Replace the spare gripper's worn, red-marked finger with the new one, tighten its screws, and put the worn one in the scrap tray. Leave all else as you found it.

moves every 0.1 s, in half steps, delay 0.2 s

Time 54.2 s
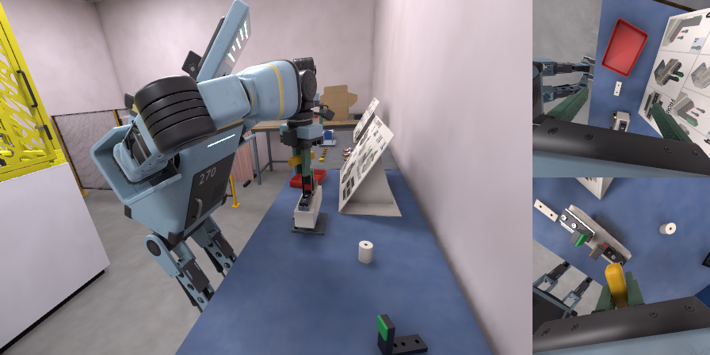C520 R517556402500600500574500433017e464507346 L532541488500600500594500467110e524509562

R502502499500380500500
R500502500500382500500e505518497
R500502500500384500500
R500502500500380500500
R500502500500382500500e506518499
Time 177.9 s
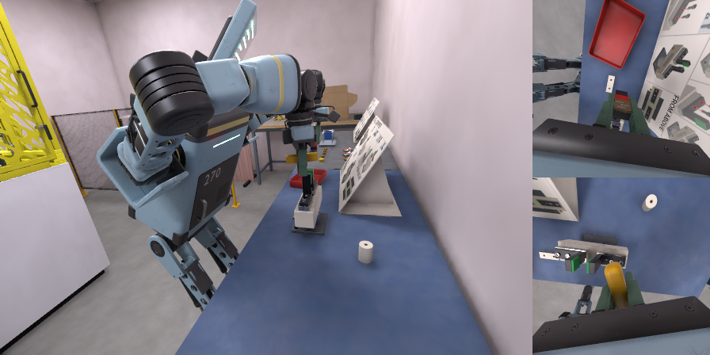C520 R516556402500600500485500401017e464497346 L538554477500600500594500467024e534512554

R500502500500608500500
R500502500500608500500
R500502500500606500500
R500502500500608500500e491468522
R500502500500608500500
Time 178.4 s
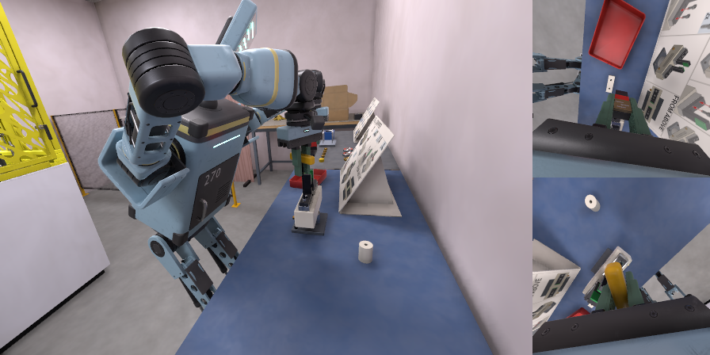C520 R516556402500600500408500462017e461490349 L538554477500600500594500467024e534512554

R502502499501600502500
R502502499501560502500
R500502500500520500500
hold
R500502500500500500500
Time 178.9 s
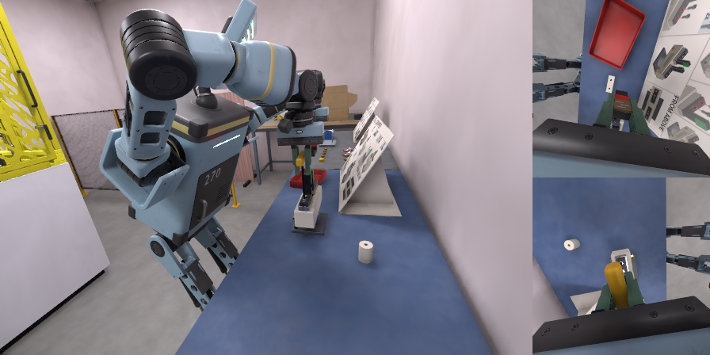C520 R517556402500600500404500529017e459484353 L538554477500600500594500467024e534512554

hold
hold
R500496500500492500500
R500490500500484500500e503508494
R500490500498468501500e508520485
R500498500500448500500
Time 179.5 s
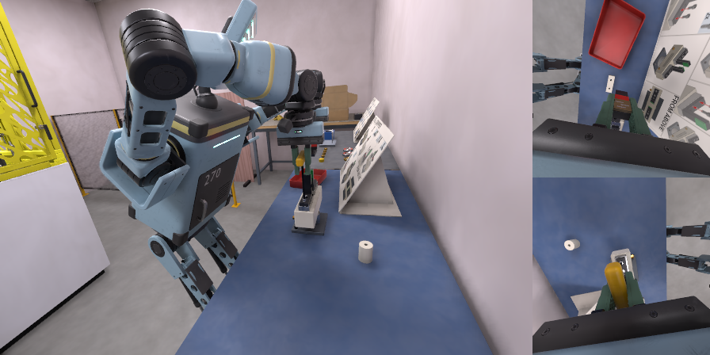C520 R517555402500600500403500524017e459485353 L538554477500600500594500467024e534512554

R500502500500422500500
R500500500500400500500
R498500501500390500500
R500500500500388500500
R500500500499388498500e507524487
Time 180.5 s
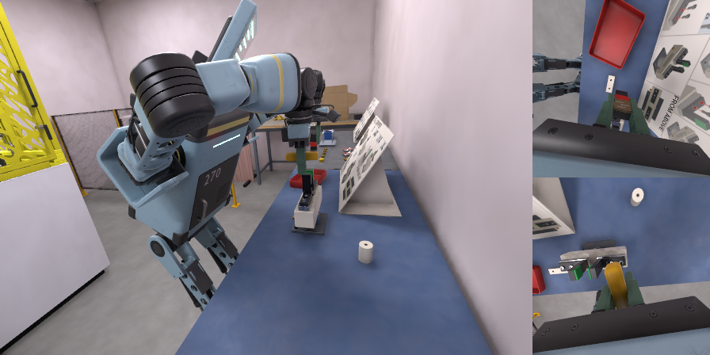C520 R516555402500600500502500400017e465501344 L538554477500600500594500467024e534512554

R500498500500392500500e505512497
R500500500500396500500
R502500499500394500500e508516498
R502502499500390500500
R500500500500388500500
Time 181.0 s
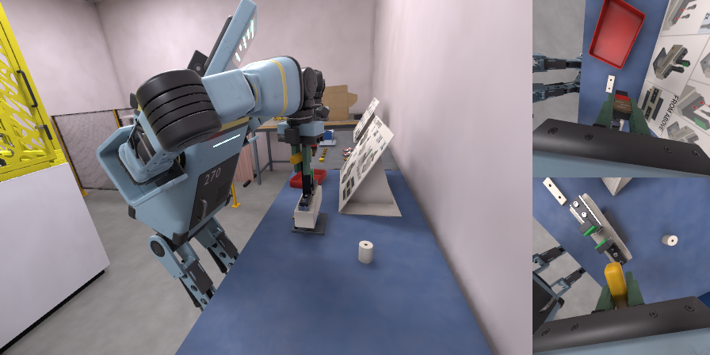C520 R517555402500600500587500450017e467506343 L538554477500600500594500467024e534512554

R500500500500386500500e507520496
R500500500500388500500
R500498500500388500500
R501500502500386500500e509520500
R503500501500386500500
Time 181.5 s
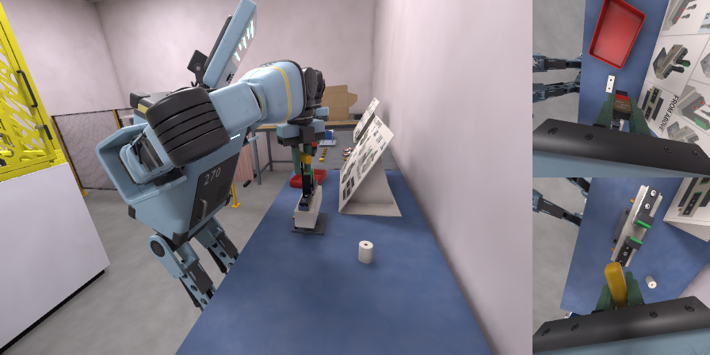C520 R517555402500600500586500552017e469512342 L538554477500600500594500467024e534512554

R501500502500386500500
R500500500500388500500e507516501
R500500500500386500500
R500500500500390500500
R501504502500426500500
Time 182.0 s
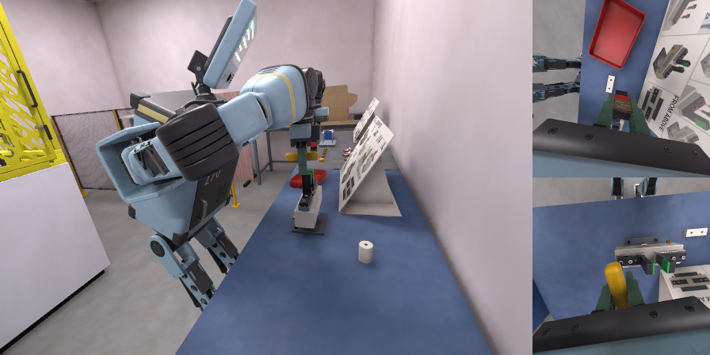C520 R517555402500600500495500600017e471517342 L538554477500600500594500467024e534512554

R500508500500472500500
R500508500
hold
R500502500500500500500
hold
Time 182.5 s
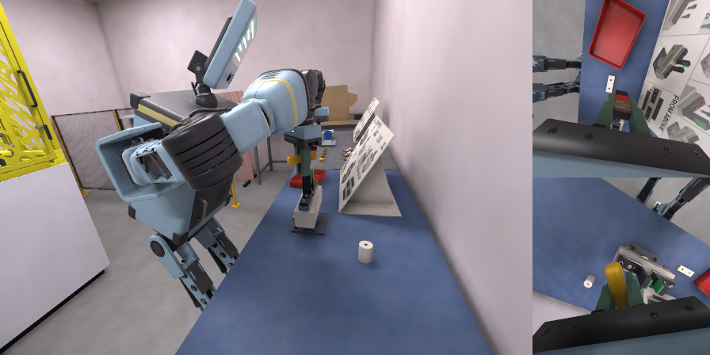C520 R517556402500600500463500593017e472520342 L538554477500600500594500467024e534512554

R500502500500504500500e497494499
R500502500500540500500e487466497
R500502500500588500500
R499502498500614500500e487468500
R499502498500618500500
R499502498500618500500
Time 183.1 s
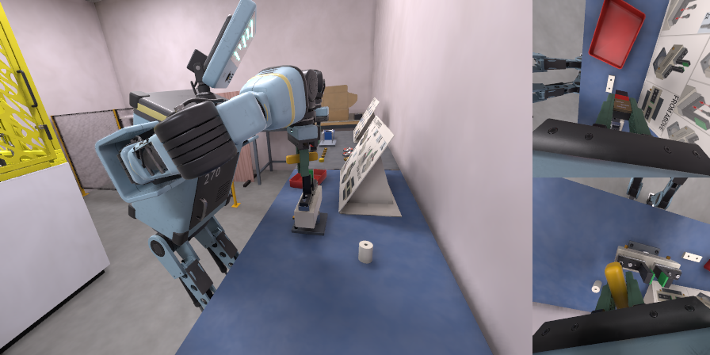C520 R517556402500600500505500600017e470513342 L538554477500600500594500467024e534512554

R498502501500618500500e492478502
R498502501500618500500
R498502501500618500500e490476503
R500502500501614502500
R500502500501608502500
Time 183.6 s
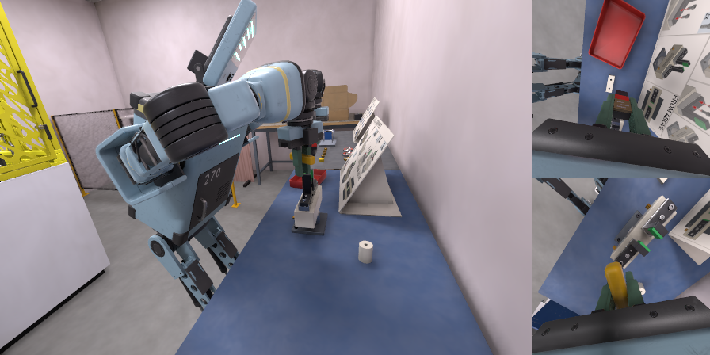C520 R517556402500600500592500539017e467507343 L538554477500600500594500467024e534512554

R498502501500606500500
R498502501500612500500
R498502501500618500500
R499502503500618500500
R501502502500618500500e489470510
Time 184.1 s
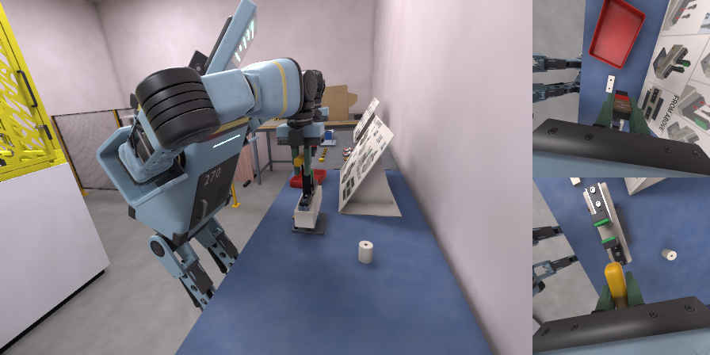C520 R517556402500600500579500439017e465502344 L538554477500600500594500467024e534512554

R500502500500618500500
R500502500500620500500
R501502502500620500500e489468514
R501502502500618500500
R500502500500618500500
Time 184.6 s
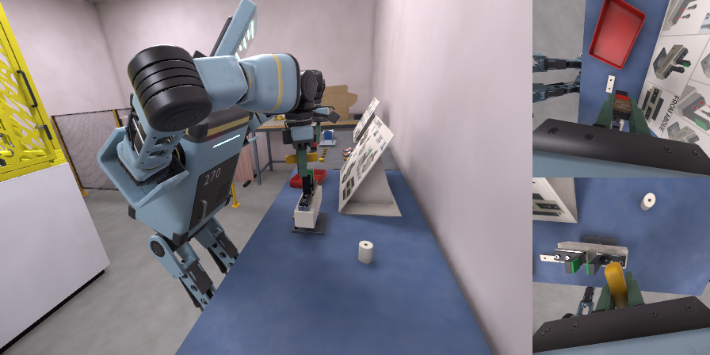C520 R516556402500600500479500402017e463494347 L538554477500600500594500467024e534512554

R500502500500618500500e490468519
R500502500500618500500
R500502500500618500500
R500502500500618500500e488464529
R500498500500590500500
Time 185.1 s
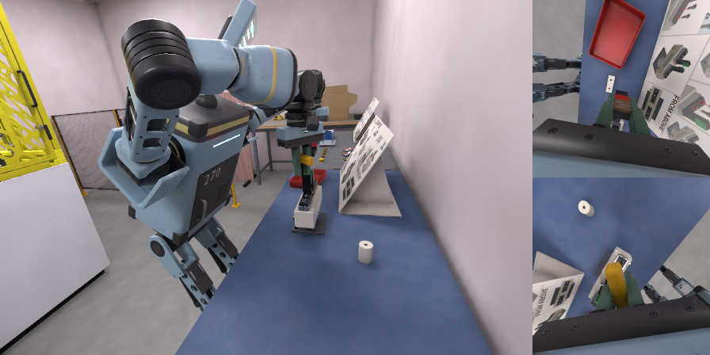C520 R516556402500600500403500477017e460486352 L538554477500600500594500467024e534512554

R500492500500544500500e497492508
R500490500499484503500e511528478
R500494500501426502500e524564456
R500500500500392500500
R499502498500384500500
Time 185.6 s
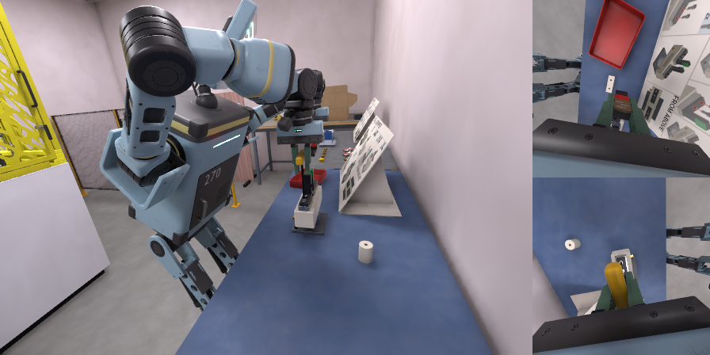C520 R516555402499600500401499514017e461489350 L538554477500600500594500467024e534512554

R500500500500382500500
R500502500500382500500
R500500500500382500500
R499500498500382500500e508526489
R499500498500386500500
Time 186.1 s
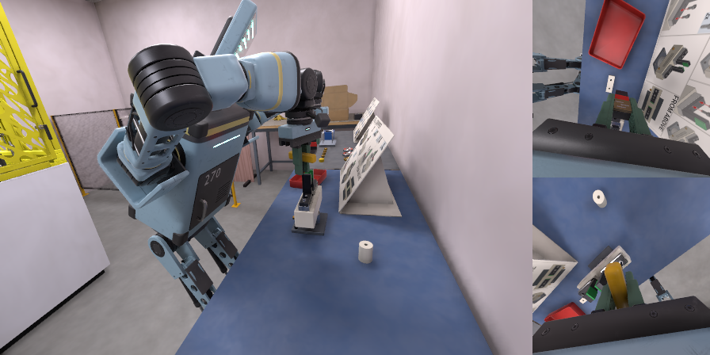C520 R516555402500600500443500418017e465499345 L538554477500600500594500467024e534512554

R500500500500390500500e505518493
R500500500500394500500e503510496
R500500500500390500500
R500500500500384500500
R502500499502380499500e506520495
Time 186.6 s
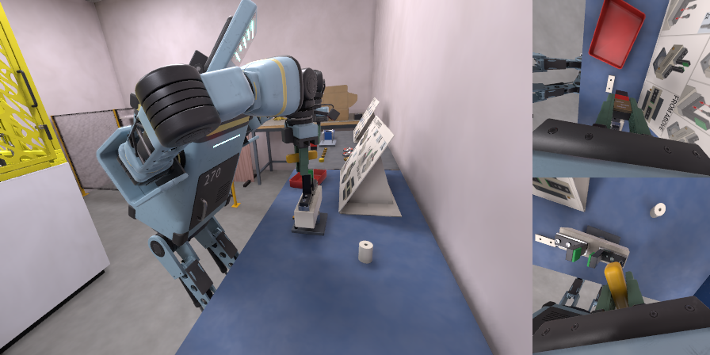C520 R516555402500600500544500410017e466504344 L538554477500600500594500467024e534512554

R502500499502382499500
R500500500500382500500
R500502500500382500500
R502500499500380500500e510518502
R500500500500382500500
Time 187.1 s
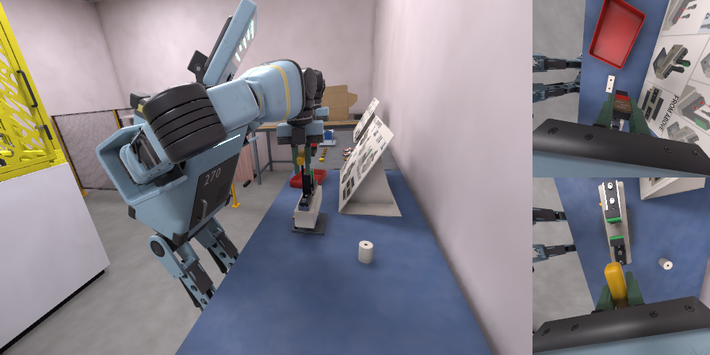C520 R517555402500600500600500500017e469511342 L538554477500600500594500467024e534512554

R501500502500382500500
R501500502500380500500
R500500500500382500500e507516501
R500500500500382500500
R501500502499382498500
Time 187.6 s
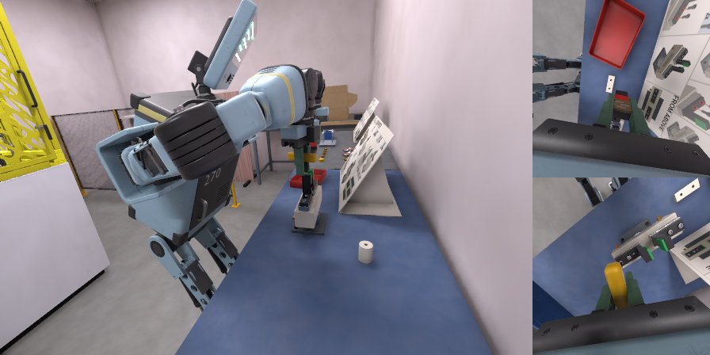C520 R517555402500600501542500591017e471517342 L538554477500600500594500467024e534512554

R501502502500398500500e504514500
R500506500500442500500
R500508500500482500500e497494499
Re497494499
R500502500500500500500
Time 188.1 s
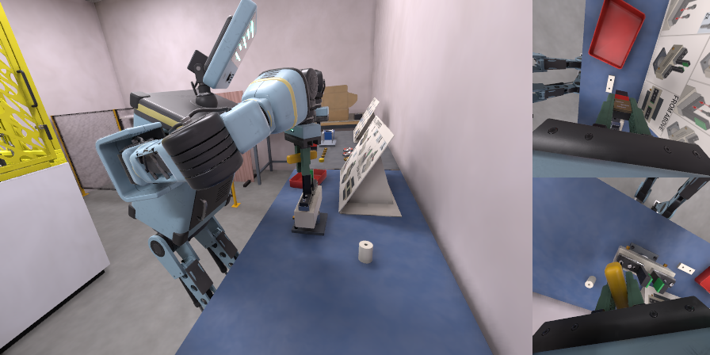C520 R517556402500600500463500593017e472519342 L538554477500600500594500467024e534512554

hold
hold
R500502500500550500500e488468499 Le500502500
R500502500500600500500
R499502498500618500500e487468500
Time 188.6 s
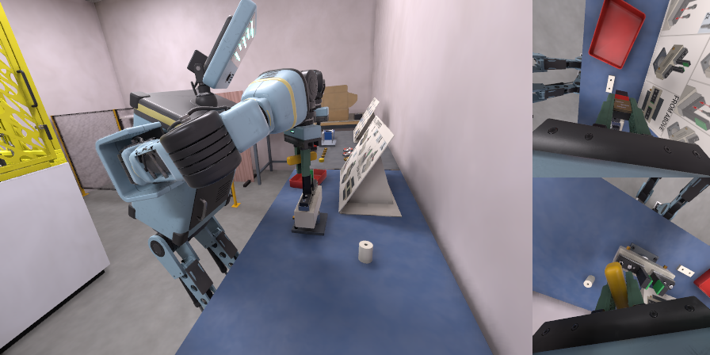C520 R517556402500600500467500594017e471516342 L538554477500600500594500467024e534512554

R499502498500620500500
R499502498500620500500
R498502501500618500500e493478504
R498502501500618500500
R498502501500618500500e491474505
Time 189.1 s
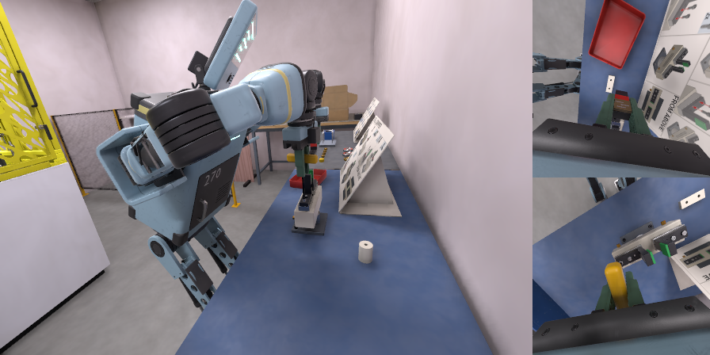C520 R517556402500600500570500572017e468509343 L538554477500600500594500467024e534512554

R500502500500612500500
R500502500500606500500
R500502500500608500500
R500502500500614500500
R500502500500618500500
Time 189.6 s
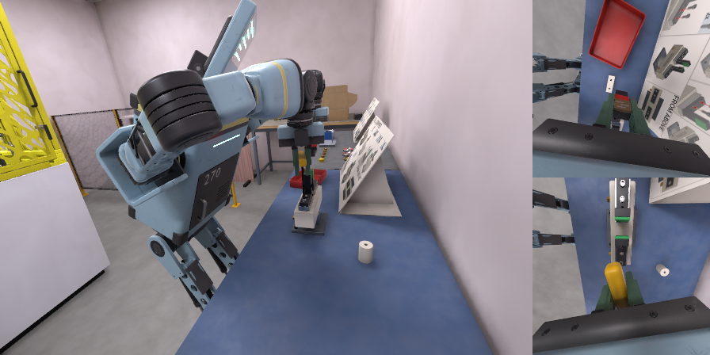C520 R517556402500600500597500474017e466503344 L538554477500600500594500467024e534512554

R498502501500618500500
R500502500500618500500e489472510
R501502502500618500500
R501502502500618500500
R501502502500620500500e489468514
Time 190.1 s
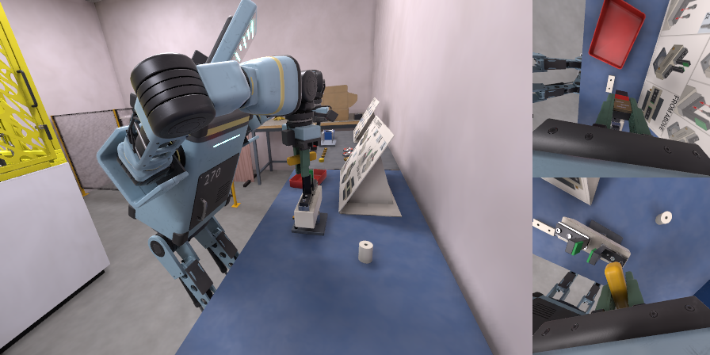C520 R516556402500600500519500402017e464497346 L538554477500600500594500467024e534512554

R500502500500618500500
R500502500500618500500
R500502500500618500500e488466520
R500502500500620500500
R500502500500618500500
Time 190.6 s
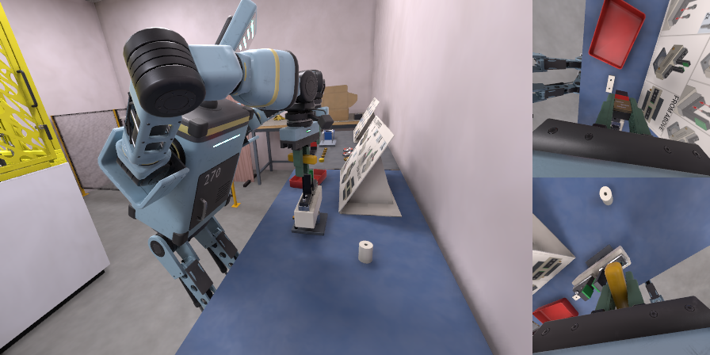C520 R517556402500600500420500440017e461488350 L538554477500600500594500467024e534512554

R500502500500616500500
R500498500500582500500
R501492502
R501490502499470503500e516538474
R500494500500416500500e525568453
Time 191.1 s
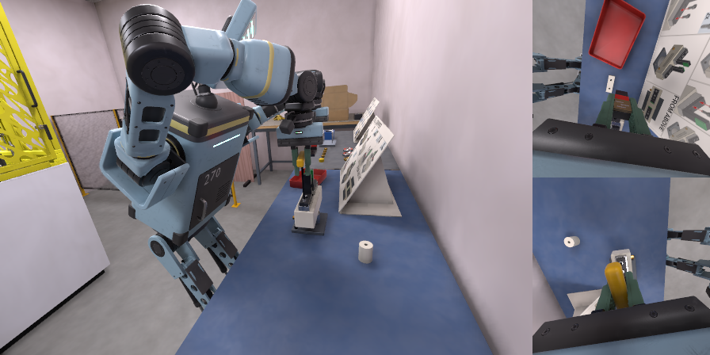C520 R517556402500600500404500528017e458482355 L538554477500600500594500467024e534512554

R500502496500390500500
R499500498500384500500
R498500501500384500500
R500500500500380500500
R500502500500380500500
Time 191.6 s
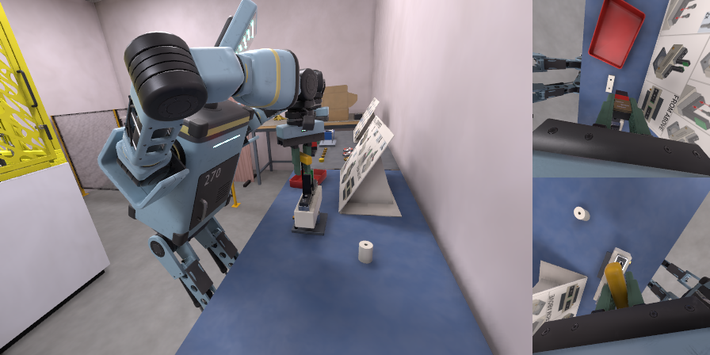C520 R516555402500600500415500447017e463495347 L538554477500600500594500467024e534512554

R499502498500382500500e509524491
R499500498500382500500
R500498500500382500500
R500500500500386500500e505514497
R502500499500394500500
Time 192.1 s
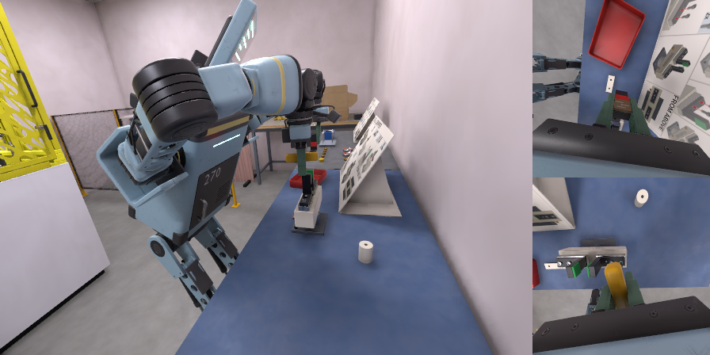C520 R516555402500600500512500401017e466503344 L538554477500600500594500467024e534512554

R500500500500392500500e504516495
R500500500502386499500
R502500499500384500500
R502500499500382500500e511522499
R501500502500382500500
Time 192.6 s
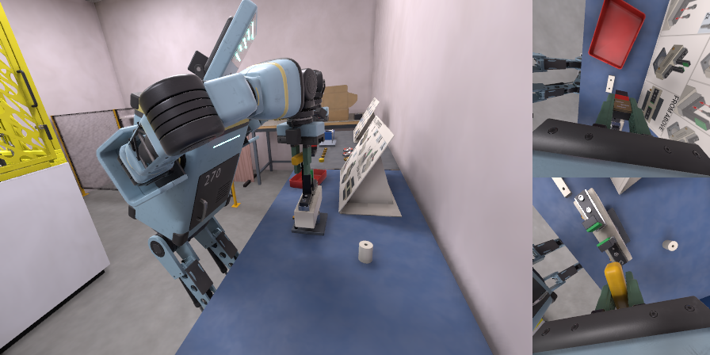C520 R517555402500600500592500461017e468509343 L538554477500600500594500467024e534512554

R500500500500382500500
R500502500500382500500e508522498
R502500499500382500500
R501500502500380500500e506516499
R501500502500380500500
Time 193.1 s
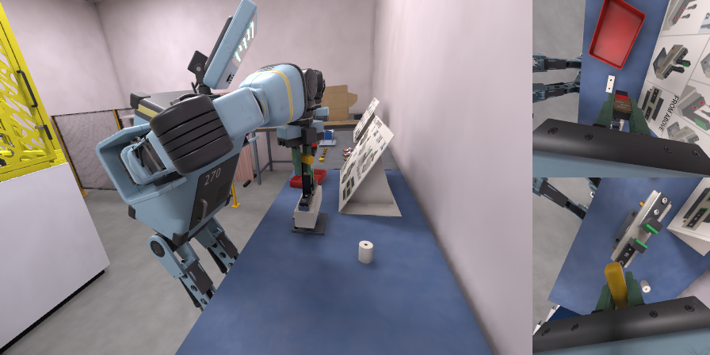C520 R517555402500600500575500566017e470515342 L538554477500600500594500467024e534512554

R501500502500382500500
R500502500500382500500
R500502500500406500500e504514500
R500506500498450501500
R498508501
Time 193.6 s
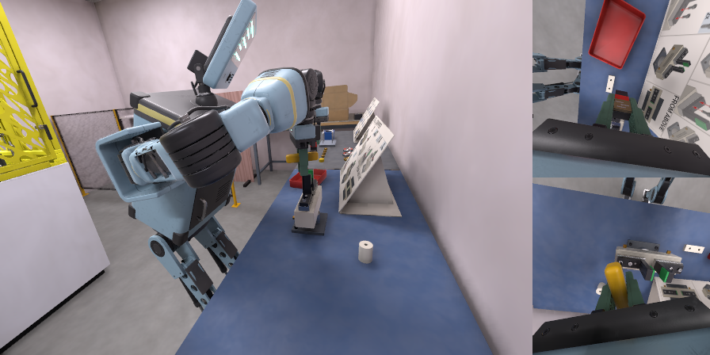C520 R517555402500600501475499597017e472520342 L538554477500600500594500467024e534512554

R500506500500498500500
hold
hold
R500502500500552500500e487466496
R499502498500602500500
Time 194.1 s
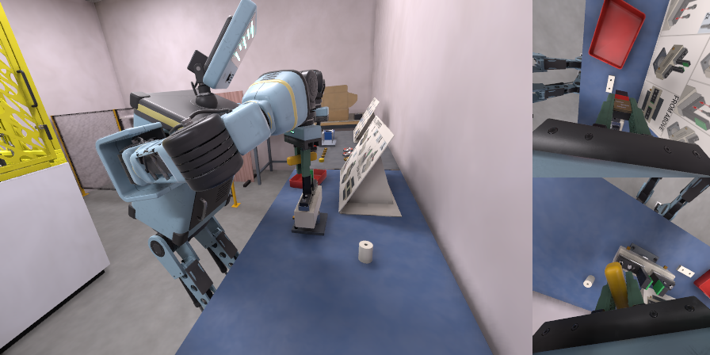C520 R517556402500600500462500593017e472520342 L538554477500600500594500467024e534512554

R499502498500618500500e485470497
R499502498500618500500
R500502500500618500500
R498502501498618501500e492478502
R498502501500618500500
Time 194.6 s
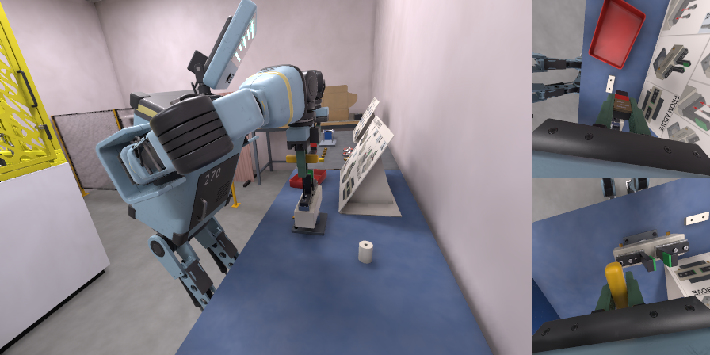C520 R517556402500600500552500585017e469512342 L538554477500600500594500467024e534512554

R498502501500618500500e491474505
R500502500500618500500
R498502501500618500500
R498502501500612500500
R500502500500606500500
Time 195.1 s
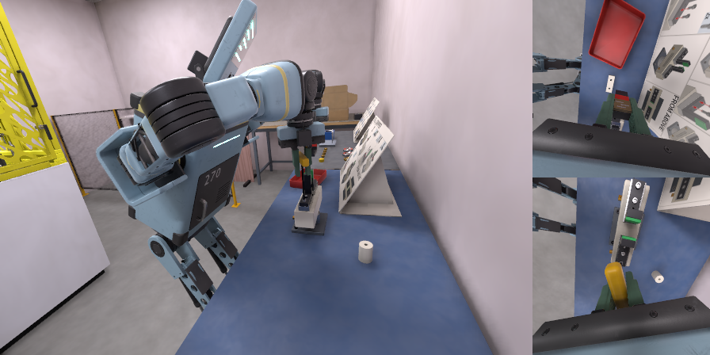C520 R517556402500600500600500490017e467505343 L538554477500600500594500467024e534512554

R500502500500608500500
R500502500500614500500
R500502500500618500500
R500502500500618500500e489470510
R501502502500618500500
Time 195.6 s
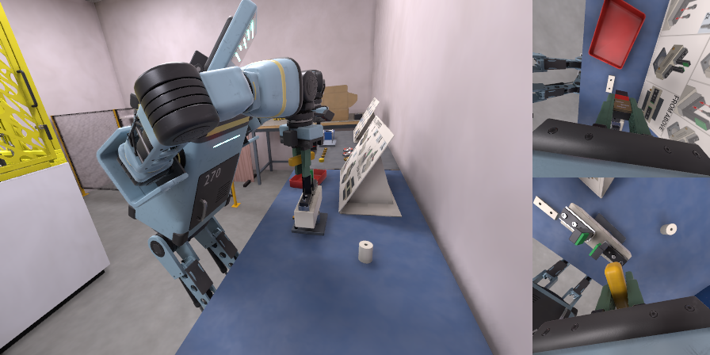C520 R517557402500600500540500408017e465501345 L538554477500600500594500467024e534512554

R501502502500618500500
R500502500500620500500e489470514
R500502500500620500500
R500502500500618500500
R500502500500618500500e490466521
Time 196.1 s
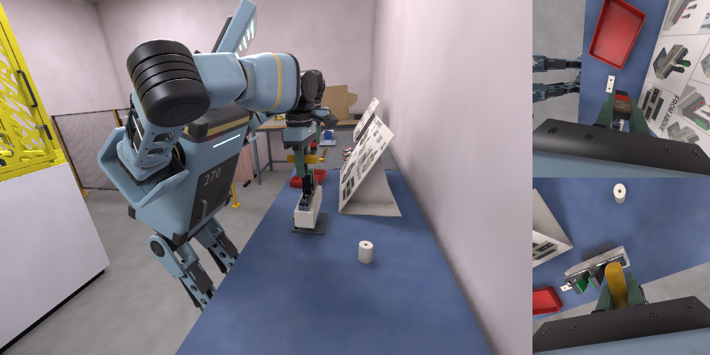C520 R517557402500600500435500424017e462492348 L538554477500600500594500467024e534512554

R500502500500618500500
R500502500498618501500
R500498500498582501500
R500492500500532500500
R500490500500472500500e510530479
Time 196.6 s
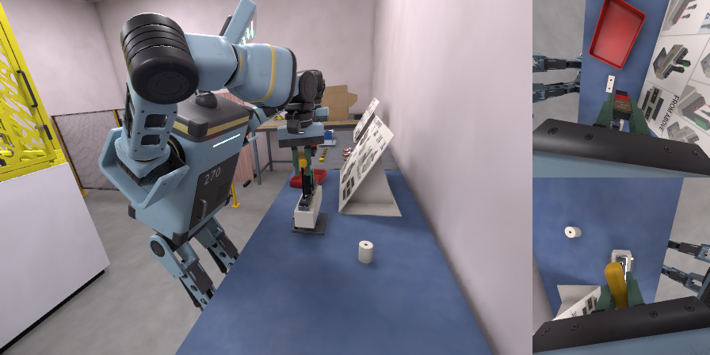C520 R517557402500600500403500522017e459484353 L538554477500600500594500467024e534512554

R500494500500418500500e518552466
R501502497500390500500
R500500500500382500500
R498500501498382501500
R498500501500380500500e510526488
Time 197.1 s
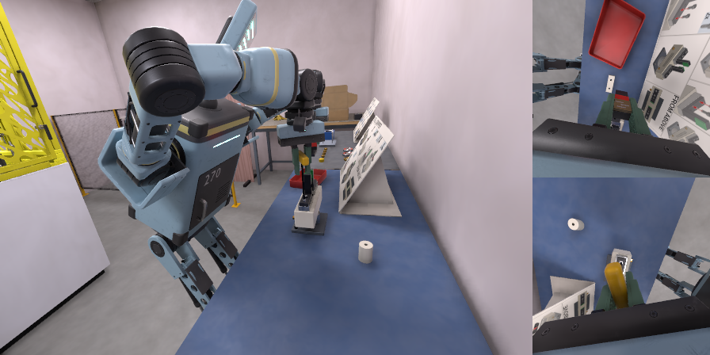C520 R517556402500600500405500467017e463494347 L538554477500600500594500467024e534512554

R500500500500382500500
R499500498500382500500
R499502498500382500500
R502500499500382500500e507524492
R500500500500386500500e503510496
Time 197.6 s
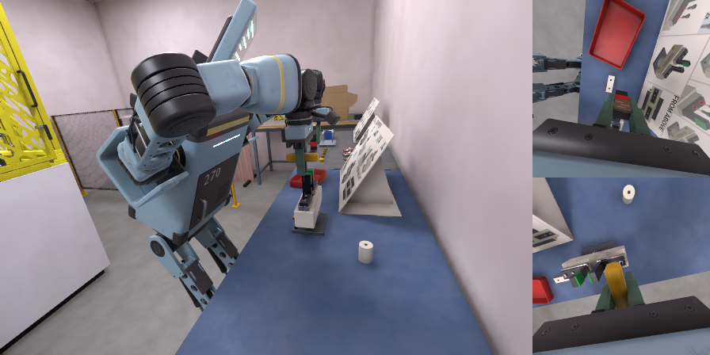C520 R516556402500600500489500401017e466502344 L538554477500600500594500467024e534512554

R500500500500392500500
R500498500500392500500e503516494
R500502500500388500500
R502500499500384500500
R502500499500382500500e507520496
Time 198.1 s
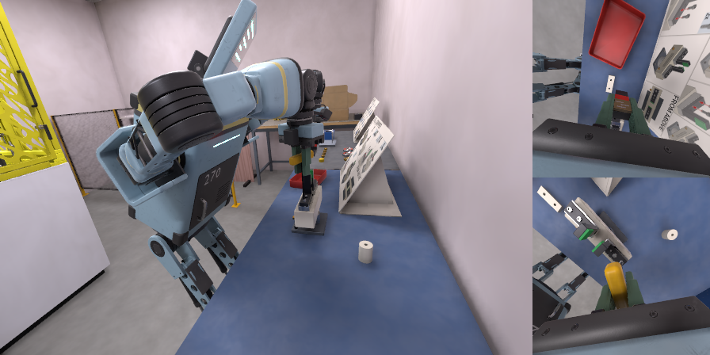C520 R517556402500600500581500442017e467507343 L538554477500600500594500467024e534512554

R500500500500382500500
R500500500500380500500
R500500500500382500500
R503500501500382500500e506516499
R501500502500382500500
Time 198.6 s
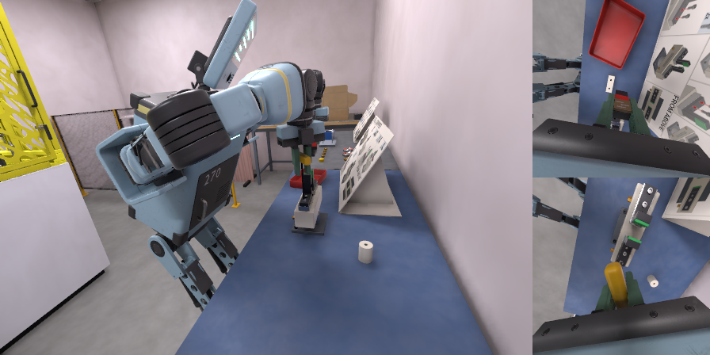C520 R517556402500600500588500548017e469513342 L538554477500600500594500467024e534512554

R501500502500382500500
R500500500500382500500
R500500500498380501500e508516503
R501502502498404501500
R501506502500452500500
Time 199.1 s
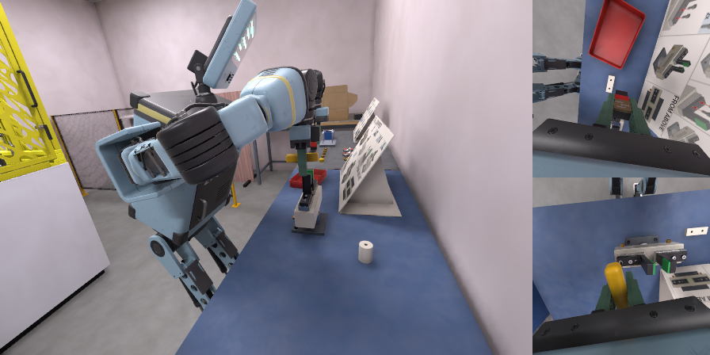C520 R517555402500600500495500600017e472519342 L538554477500600500594500467024e534512554

R500508500500486500500
hold
hold
R499502498500550500500e487468496
R499502498500600500500
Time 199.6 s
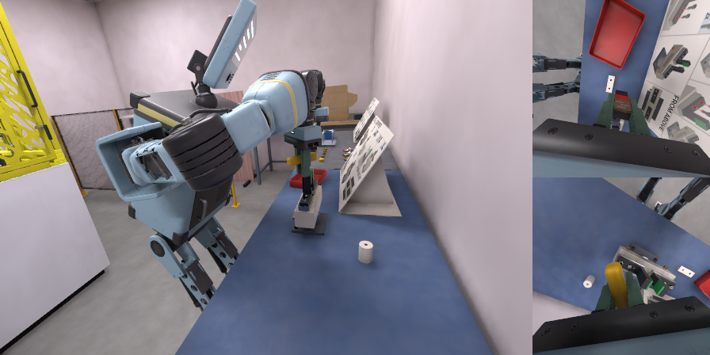C520 R517556402500600500462500593017e472520342 L538554477500600500594500467024e534512554

R499502498500620500500e486468498
R499502498500620500500
R500502500500618500500
R500502500500618500500e494476505
R498502501500618500500
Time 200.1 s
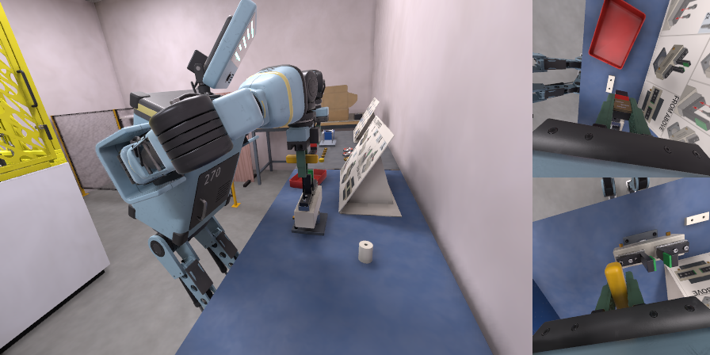C520 R517557402500600500552500585017e469512342 L538554477500600500594500467024e534512554

R498502501500618500500
R498502501500618500500e490476503
R500502500500618500500
R500502500500612500500
R500502500500606500500
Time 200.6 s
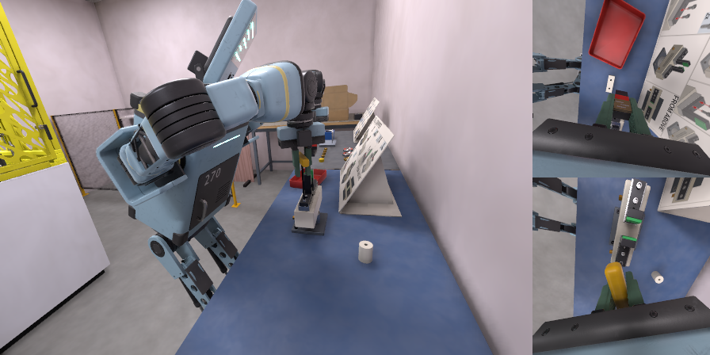C520 R517557402500600500600500490017e467505343 L538554477500600500594500467024e534512554

R498502501500608500500
R498502501500614500500
R500502500500616500500
R501502502500618500500e491474509
R501502502500620500500
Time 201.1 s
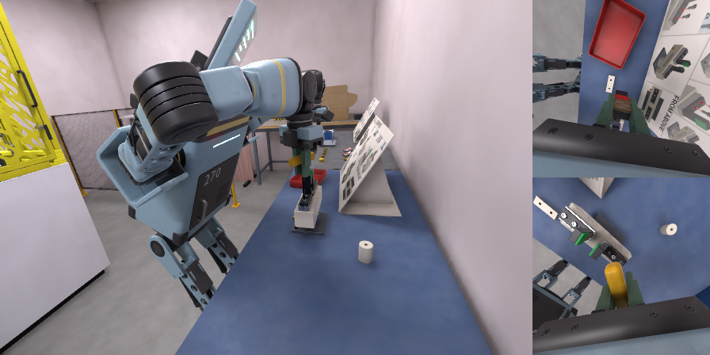C520 R516557402500600500541500409017e465500345 L538554477500600500594500467024e534512554

R501502502500618500500e489468513
R500502500500620500500
R500502500500618500500
R500502500500618500500e490468519
R500502500500618500500
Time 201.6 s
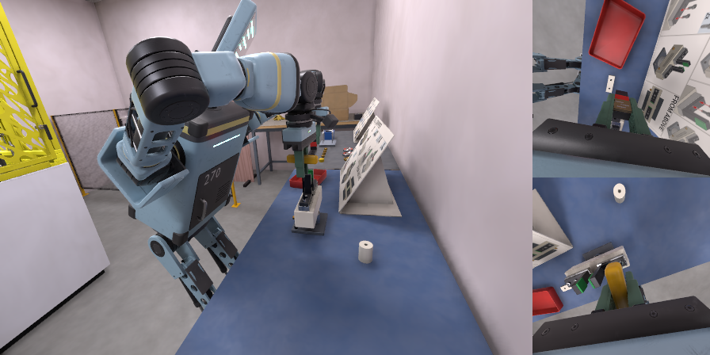C520 R516557402500600500434500424017e462492348 L538554477500600500594500467024e534512554

R500502500500618500500
R502502499500614500500e490466528
R502502499500582500500
R500502500500536500500
hold
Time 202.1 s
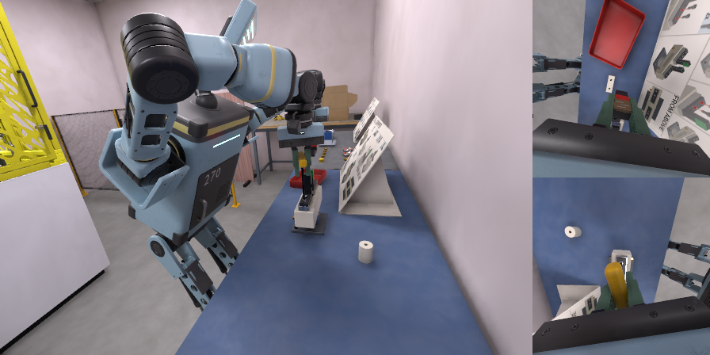C520 R517557402500600500402500521017e459484354 L538554477500600500594500467024e534512554

hold
R500502500500486500500e508514489
R500500500500472500500e512528480
R500494500500478500500
R500490500500488500500
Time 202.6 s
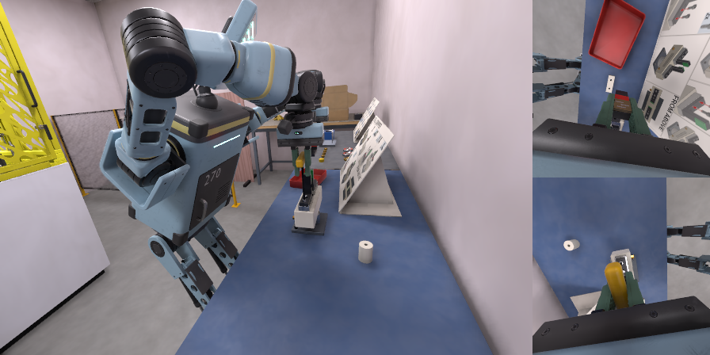C520 R517557402500600500403500523017e460486352 L538554477500600500594500467024e534512554

R500492500500474500500e503514489
R500498500500452500500e513536477
R500502500500424500500
R499502498500400500500
R499500498500392500500
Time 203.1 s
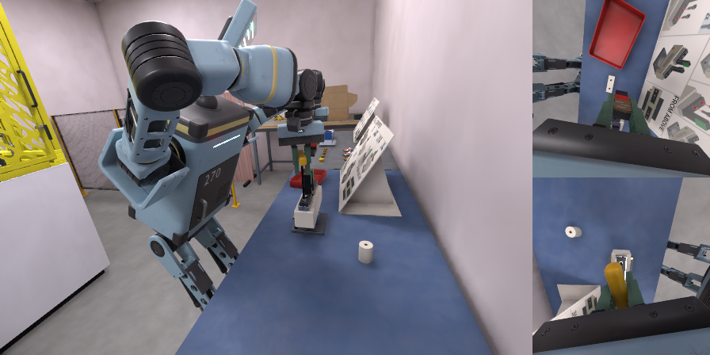C520 R517556402500600500401500490017e462492348 L538554477500600500594500467024e534512554

R498500501500400500500
R500506500500438500500
R500510500500476500500
hold
hold
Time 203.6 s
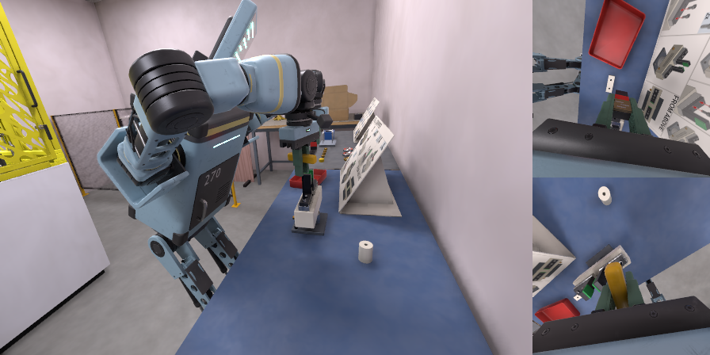C520 R517557402500600500437500423017e464499345 L538554477500600500594500467024e534512554

R500502500500530500500
R500502500500560500500e496482509
R500502500500570500500
R500502500500570500500
R500502500500570500500
